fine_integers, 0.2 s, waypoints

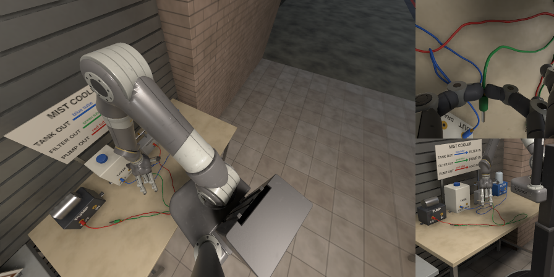R 412 182 110, -10 5 -99, -87 48 12, 0, tips 0 -14 158, 30 95 177, 0 10 160, -30 94 176. Base. Camera -9 110 918, 39 -37 -84, -68 -73 0
41218,18250,11025,15599,-26534,-1525,50,0,-1419,15779,3034,9468,17664,0,960,15998,-3034,9417,17646,0,0,0

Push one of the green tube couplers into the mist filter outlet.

42869,12469,11018,14113,-27172,-2039,0,0,-943,15487,3034,9522,17618,0,252,15602,-3034,9381,17669,-4,0,0
